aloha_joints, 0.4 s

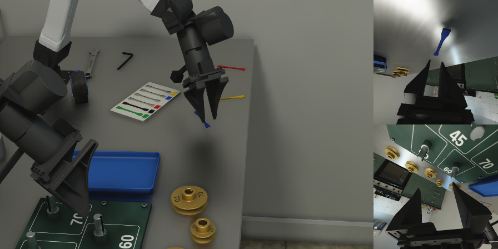R joints 10 -35 136 40 94 -36, 310 -295 125, 63 4 -77, -55 73 -41, 75. L joints 14 23 102 26 66 -40, 480 148 28, 32 -51 -80, 87 50 3, 25. Camera 607 -1020 762, -13 83 -54, 99 12 -4
[0.248, 0.407, 1.778, 0.460, 1.146, -0.706, 0.33, 0.174, -0.605, 2.366, 0.696, 1.643, -0.624, 1.00]

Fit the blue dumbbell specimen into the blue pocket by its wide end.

[0.248, 0.413, 1.777, 0.460, 1.140, -0.728, 0.33, 0.174, -0.605, 2.366, 0.696, 1.643, -0.624, 1.00]
